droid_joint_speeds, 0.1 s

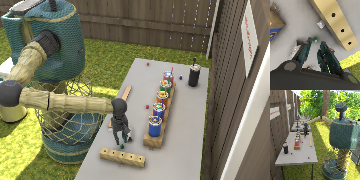R joints 117 69 48 107 94 71 -94, 674 -471 63, 1 0 -100, -79 -61 -1, 28. Torso joints 561. Base. Camera 1066 -1313 1147, -27 73 -63, 94 34 -1

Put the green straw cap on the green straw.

[-0.05, -0.03, -0.01, -0.04, 0.00, -0.05, -0.01, 0.75, 0.000, 0.000, 0.000, 0.00]
